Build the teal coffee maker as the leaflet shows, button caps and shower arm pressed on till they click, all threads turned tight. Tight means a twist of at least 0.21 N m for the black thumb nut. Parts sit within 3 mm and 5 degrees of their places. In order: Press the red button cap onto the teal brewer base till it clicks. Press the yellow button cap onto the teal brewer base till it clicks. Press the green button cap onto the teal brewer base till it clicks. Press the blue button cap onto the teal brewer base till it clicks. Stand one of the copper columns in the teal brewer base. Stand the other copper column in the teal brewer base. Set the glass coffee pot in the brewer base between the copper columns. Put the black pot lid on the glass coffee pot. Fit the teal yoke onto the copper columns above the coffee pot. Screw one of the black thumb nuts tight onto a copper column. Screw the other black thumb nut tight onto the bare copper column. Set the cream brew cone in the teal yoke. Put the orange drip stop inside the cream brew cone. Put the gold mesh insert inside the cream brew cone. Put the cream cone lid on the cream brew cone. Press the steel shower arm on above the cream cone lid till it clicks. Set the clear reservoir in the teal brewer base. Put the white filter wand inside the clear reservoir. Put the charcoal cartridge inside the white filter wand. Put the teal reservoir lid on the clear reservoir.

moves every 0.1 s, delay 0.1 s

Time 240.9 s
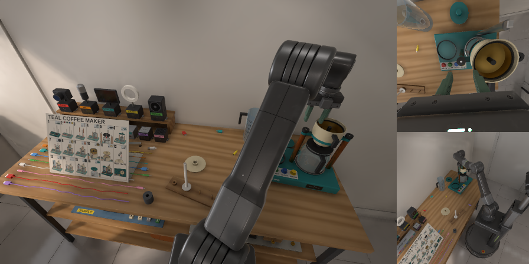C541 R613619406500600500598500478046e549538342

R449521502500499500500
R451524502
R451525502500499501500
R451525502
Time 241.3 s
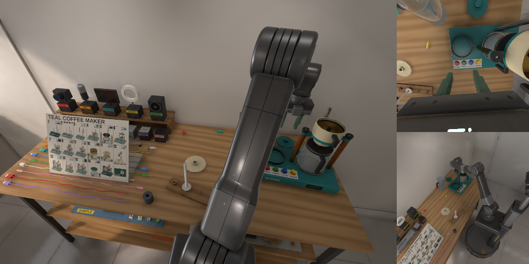C541 R591629407501600500598499479046e538532340

R452524502500499500500
R452525503
R452526503500499500500
R452525502
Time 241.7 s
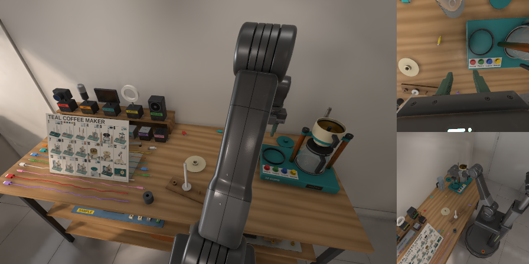C541 R569640408500600500598500481046e529531342

R452525502501499501500
R452525502
R452526502500499500500
R452525502
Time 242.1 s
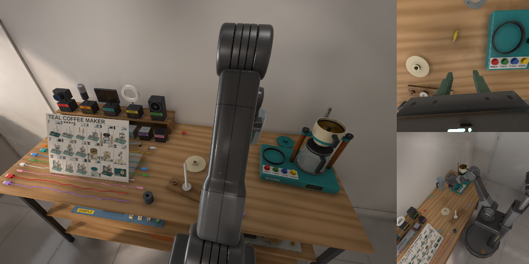C541 R548652409500600500598500482046e520532345

R452525502500499500500
R452525502500498501500
R452525502
R452525502
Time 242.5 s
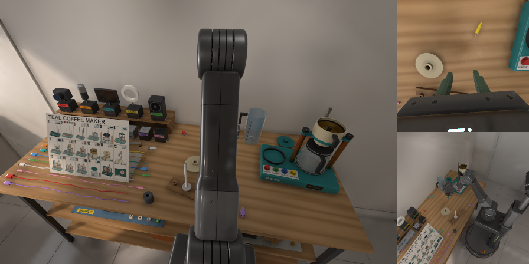C541 R524665410500600499599500484046e507537353

R453525502501499500500
R454525502
R455524502
R464519502500499501500
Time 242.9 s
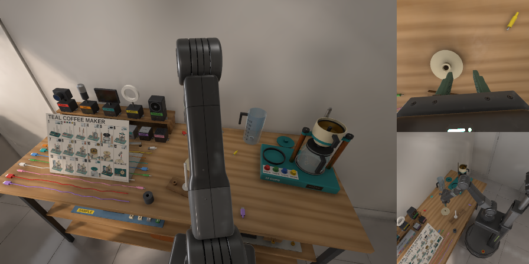C541 R503677411501600500599499485046e494543358

R475513501
R488506500
hold
hold
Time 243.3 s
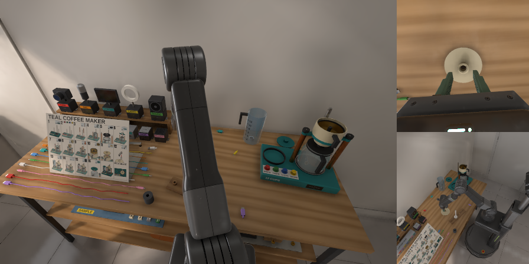C541 R494682411500600500599500486046e490546360

R501499499
hold
R501500499
R502500499
hold
